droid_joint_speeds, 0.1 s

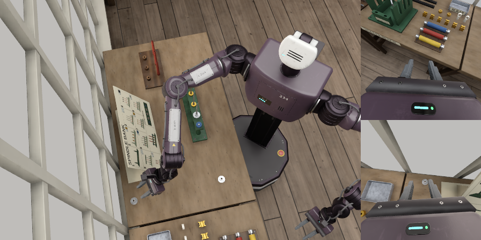R joints 97 29 -115 67 -59 -26 -19, 724 -292 190, 57 -37 -74, -54 -84 0, 39. L joints 97 99 -118 115 -28 0 -104, 491 384 162, 64 -28 -71, -40 -91 0, 39. Torso joints 770. Base. Camera 886 62 1744, -32 -24 -92, -55 84 -2

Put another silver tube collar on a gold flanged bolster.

[-0.47, -0.28, -0.13, -0.73, 0.61, 0.04, -0.25, 0.65, 0.00, 0.01, 0.00, 0.01, 0.00, -0.01, 0.00, 0.64, 0.000, 0.000, 0.000, 0.00]
